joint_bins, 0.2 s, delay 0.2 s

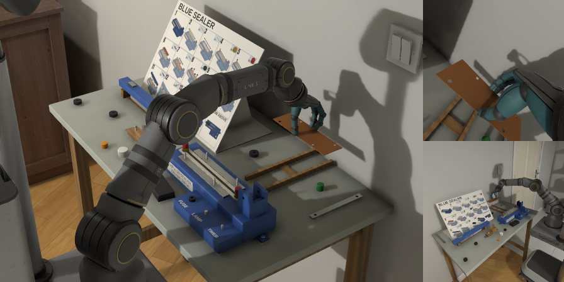R joints -20 40 -11 58 -1 45 14, 659 134 120, 1 0 -100, 100 0 1, 43, tips 13 12 104, 18 67 105, 3 69 105. Torso joints 418. Base. Camera -329 -973 1018, 46 71 -54, 84 -54 0

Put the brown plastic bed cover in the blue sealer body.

108 93 123 172 110 122 148 89 128 128 128 128 128 128 128 128 128 128 128 128 128
